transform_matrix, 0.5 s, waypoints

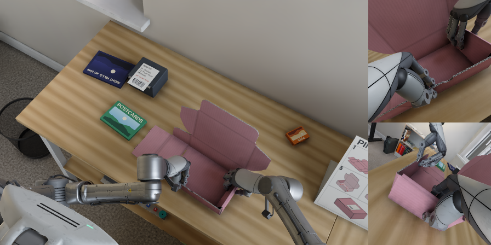R 569 -171 36, 0 18 -98, 4 98 18, 16, tips 17 37 132, 26 69 135, 7 69 134, -12 68 131. L 491 -7 52, -13 -20 -97, -99 9 11, 0, tips 16 -35 133, 24 -48 134, 6 -49 131, -12 -49 130. Base. Camera 57 -236 1323, 44 24 -87, 52 -86 3
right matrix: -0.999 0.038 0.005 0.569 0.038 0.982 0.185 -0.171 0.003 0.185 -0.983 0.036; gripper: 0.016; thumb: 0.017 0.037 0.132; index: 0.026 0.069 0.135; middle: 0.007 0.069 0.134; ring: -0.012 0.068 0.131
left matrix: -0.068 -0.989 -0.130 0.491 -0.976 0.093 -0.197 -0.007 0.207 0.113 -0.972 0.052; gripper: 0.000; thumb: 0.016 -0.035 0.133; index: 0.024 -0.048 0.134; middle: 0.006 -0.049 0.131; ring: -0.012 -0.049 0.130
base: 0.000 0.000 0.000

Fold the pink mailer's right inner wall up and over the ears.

right matrix: -0.999 0.039 -0.003 0.569 0.039 0.998 0.047 -0.168 0.005 0.046 -0.999 0.033; gripper: 0.006; thumb: 0.016 0.039 0.132; index: 0.024 0.066 0.134; middle: 0.007 0.070 0.135
left matrix: -0.069 -0.988 -0.137 0.489 -0.976 0.095 -0.194 -0.005 0.205 0.120 -0.971 0.043; thumb: 0.021 -0.075 0.114; index: 0.018 -0.028 0.121; middle: 0.005 -0.044 0.128; ring: -0.011 -0.045 0.128
